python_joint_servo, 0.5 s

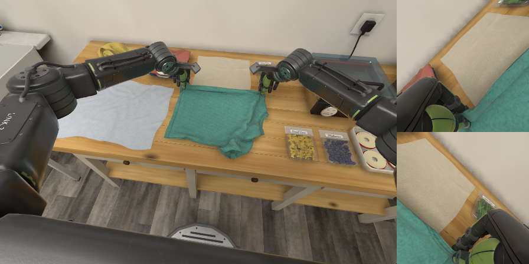R joints 72 29 -79 69 52 -55 39, 668 -163 911, -1 -1 -100, 99 13 -1, 0, tips 16 41 125, 23 53 126, 8 52 127, -12 47 121, -28 49 109. L joints 76 29 -89 68 59 -48 38, 662 146 901, -1 -2 -100, -98 21 1, 0, tips 13 -47 124, 22 -51 126, 4 -51 127, -13 -47 122, -27 -49 109. Torso joints 469. Base. Head 8 56. Camera 108 10 1426, 54 8 -84, 14 -99 0
right.servo_j([1.249, 0.507, -1.379, 1.196, 0.901, -0.960, 0.678])
right.gripper.move(0.000)
right.move_thumb(0.016, 0.041, 0.125)
right.move_index(0.023, 0.053, 0.126)
right.move_middle(0.008, 0.052, 0.127)
right.move_ring(-0.012, 0.047, 0.121)
right.move_little(-0.028, 0.049, 0.109)
left.servo_j([1.325, 0.506, -1.558, 1.193, 1.030, -0.831, 0.667])
left.gripper.move(0.000)
left.move_thumb(0.013, -0.047, 0.124)
left.move_index(0.022, -0.051, 0.126)
left.move_middle(0.004, -0.051, 0.127)
left.move_ring(-0.013, -0.047, 0.122)
left.move_little(-0.027, -0.049, 0.109)
torso.move(0.469)
base.move(0.000, 0.000, 0.000)
head.move(0.141, 0.977)

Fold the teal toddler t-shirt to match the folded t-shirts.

right.servo_j([1.245, 0.496, -1.378, 1.170, 0.901, -0.950, 0.671])
right.move_thumb(0.022, 0.086, 0.098)
right.move_index(0.018, 0.026, 0.113)
right.move_middle(0.005, 0.038, 0.119)
right.move_ring(-0.012, 0.048, 0.122)
left.servo_j([1.319, 0.498, -1.558, 1.179, 1.014, -0.823, 0.678])
left.move_thumb(0.021, -0.091, 0.097)
left.move_index(0.018, -0.025, 0.111)
left.move_middle(0.005, -0.034, 0.117)
left.move_ring(-0.012, -0.048, 0.122)
head.move(0.139, 0.976)
